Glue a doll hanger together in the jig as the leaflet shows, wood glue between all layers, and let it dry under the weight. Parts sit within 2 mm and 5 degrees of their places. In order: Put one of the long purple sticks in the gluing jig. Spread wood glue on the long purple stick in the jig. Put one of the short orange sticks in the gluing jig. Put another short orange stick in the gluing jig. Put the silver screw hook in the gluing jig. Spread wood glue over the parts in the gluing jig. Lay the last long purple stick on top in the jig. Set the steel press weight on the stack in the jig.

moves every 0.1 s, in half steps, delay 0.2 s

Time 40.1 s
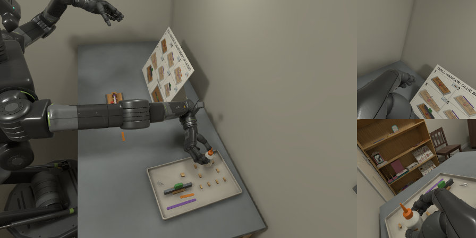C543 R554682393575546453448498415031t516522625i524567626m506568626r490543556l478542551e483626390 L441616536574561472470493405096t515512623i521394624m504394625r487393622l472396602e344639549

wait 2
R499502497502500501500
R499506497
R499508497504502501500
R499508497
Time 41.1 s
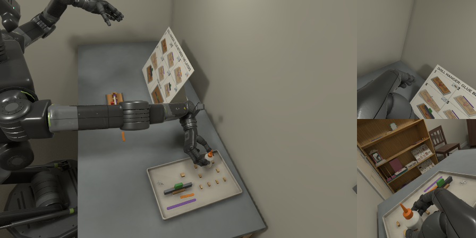C543 R554684393575548454447500415031t516522625i524567626m506568626r490543556l478542551e483628390 L441616536574561472470493405096t515512623i521394624m504394625r487393622l472396602e344639549

R498510499
R498508499
R499496497t500511497i498494498m500493497
hold
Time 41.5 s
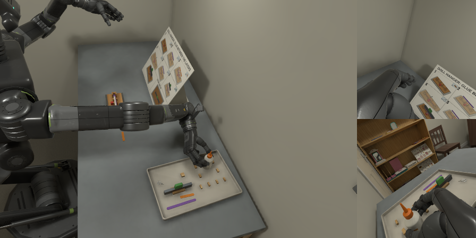C543 R554686393575548454448499415031t516522625i524567626m506568626r490543556l478542551e483629391 L441616536574561472470493405096t515512623i521394624m504394625r487393622l472396602e344639549

hold
Rt500511498i500496499m500495498
hold
R498498499
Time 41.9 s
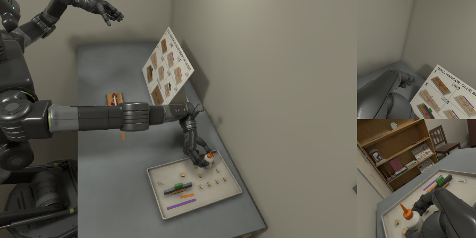C543 R554686393575548454448499415030t515521624i523566625m506567625r490543556l478542551e483629390 L441616536574561472470493405096t515512623i521394624m504394625r487393622l472396602e344639549

Rt500508499i499497500m500496499
Rt500502500i500499500m500499500
Rt500499500i500500499m500501500
Rt500498500i500501500
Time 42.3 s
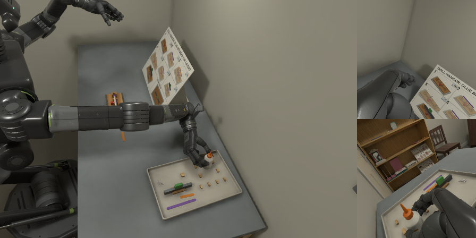C543 R554686393575548454448500415031t515522624i523567625m507568625r490543556l478542551e483629390 L441616536574561472470493405096t515512623i521394624m504394625r487393622l472396602e344639549

Rt500498500i500502500m500502500
Rt500498500i500503500m500502500
Rt500494500i500508500m500508500r500499502l500499501
Rt500490500i500513500m500513500r500500504l500498504
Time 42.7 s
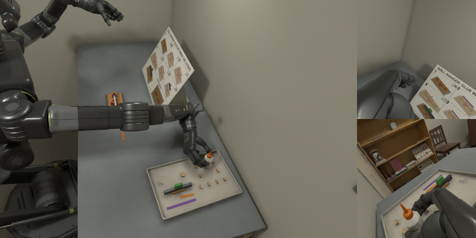C543 R554686393575548454448500415035t515519624i523569625m507570626r490543556l478542551e483629391 L441616536574561472470493405096t515512623i521394624m504394625r487393622l472396602e344639549

Rt500488500i500515500m500514500r500499503l501497504
Rt500493500i500510500r500498506l501499505
Rl500500503
Rr500499505l500500503
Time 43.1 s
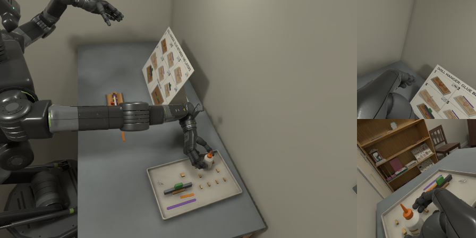C543 R554686393575548454448500415053t515512625i524579625m507580626r490542559l478540553e483629391 L441616536574561472470493405096t515512623i521394624m504394625r487393622l472396602e344639549

R496496499r500500502
R486494506r500500502l500500502
R475488513
R462476521
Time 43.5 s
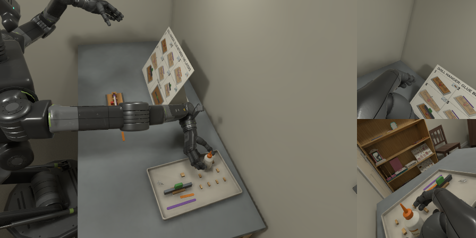C543 R553686393575548454448499415064t515507624i524586625m507586626r490540565l479539558e483629390 L441616536574561472470493405096t515512623i521394624m504394625r487393622l472396602e344639549

R457464524
R456448526
R462438521
R470432515
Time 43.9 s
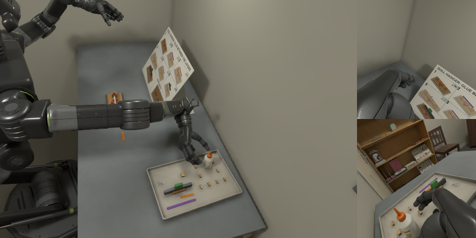C543 R547682397575548454448500415064t515507624i524586625m507586626r490540566l478539559e483625389 L441616536574561472470493405096t515512623i521394624m504394625r487393622l472396602e344639549

R480440508
R491462501
R498484499
hold
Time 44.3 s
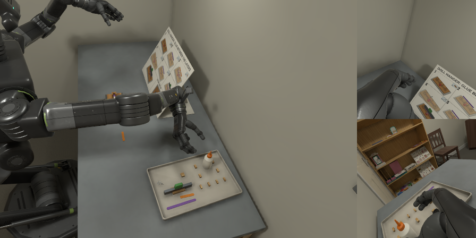C543 R541670401575548454448500414064t515507624i524586625m507586626r490540566l478539559e483617386 L441616536574561472470493405096t515512623i521394624m504394625r487393622l472396602e344639549

hold
hold
Rt507503501i500505500m500502500
Rt534522498i501519497m500514501r500499508l501499502
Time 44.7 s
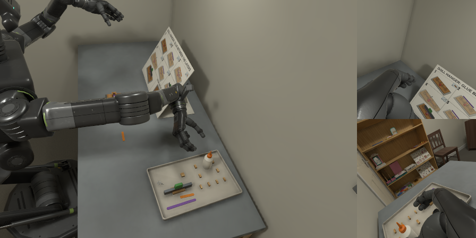C543 R541668401575548454448500415064t515507624i524586625m507586626r490540566l478539559e483616386 L441616536574561472470493405096t515512623i521394624m504394625r487393622l472396602e344639549

Rt553546485i502535489m499530500r497512538l499501519
Rt546566466i502543478m498548489r494557553l491527543
Rt512572455i502536476m498550477r491600523l481570532
Rt487554463m499533478r494589492l483577507
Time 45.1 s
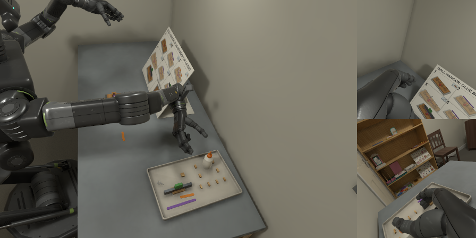C543 R541668401575548454448500415059t561537618i525614619m506610627r489543593l478538572e483616386 L441616536574561472470493405096t515512623i521394624m504394625r487393622l472396602e344639549

Rt486527481m499510491r500538485l489550486
Rt492507495i498497503m499498501r501508493l499516490
Rt498491507i493474521m499474517r501489508l499504496
Rt492477513i490442529m500424513r502451515l502478512
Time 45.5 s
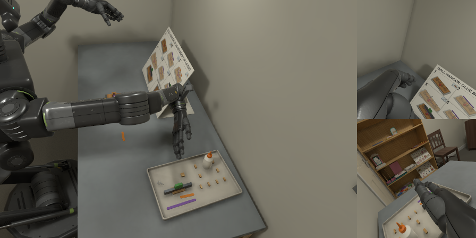C543 R541668401575548454448500415029t561601575i527642599m504649606r483637605l461617591e483616386 L441616536574561472470493405096t515512623i521394624m504394625r487393622l472396602e344639549

Rt481464511i493420520m501406482r506412492l511437507
Rt469457499i497437506m502428454r507420460l516425478
Rt472465493m501471460r504458449l513449457
Rt483481495l508484465
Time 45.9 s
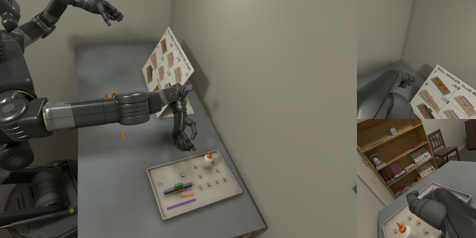C543 R541668401575548454448500415000t545573588i516572629m505558608r488563611l468571603e483616386 L441616536574561472470493405096t515512623i521394624m504394625r487393622l472396602e344639549

Rt492491498l503499485
Rt498498499i501497499m501499498r500500496
R497498495503500497500t498498499i501497499m501499498
R497496495507498490500t498499498i501496499m500500496
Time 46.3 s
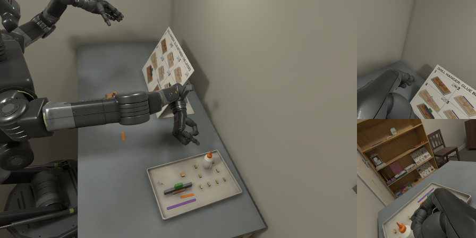C543 R541668401575548454448500415000t523546582i516552626m506544579r490540568l478539561e483616386 L441616536574561472470493405096t515512623i521394624m504394625r487393622l472396602e344639549

R496496492512496481500e500486479
R495498490519496473500
R494498486523496468500
R494500486525496468500
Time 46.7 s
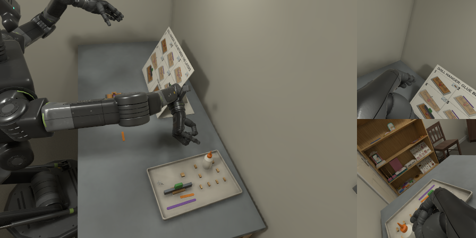C543 R541668400580544458450509414000t521545580i518548625m506544575r490540566l478539560e483615384 L441616536574561472470493405096t515512623i521394624m504394625r487393622l472396602e344639549

R496502486525496468500
R495502488525498468500
R495502488527498469500
R495502488529500469500
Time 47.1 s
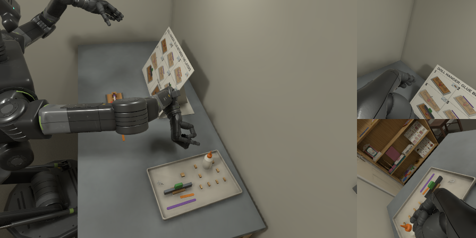C543 R540668398589531467457534417000t521545580i518548625m506544575r490540566l478539560e483613375 L441616536574561472470493405096t515512623i521394624m504394625r487393622l472396602e344639549

R495502488529500469500
R497502491529500469500
R497504489530502472500
R497504489530502472500e497502472
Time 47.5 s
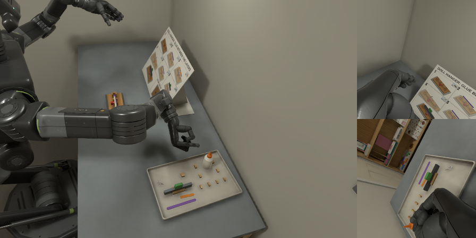C543 R540668397594517471467558425000t521545580i518548625m506544575r490540566l478539560e483614368 L441616536574561472470493405096t515512623i521394624m504394625r487393622l472396602e344639549

R495502490530504472500
R497502491531504474500
R497502491531504474500
R497504491531504474500
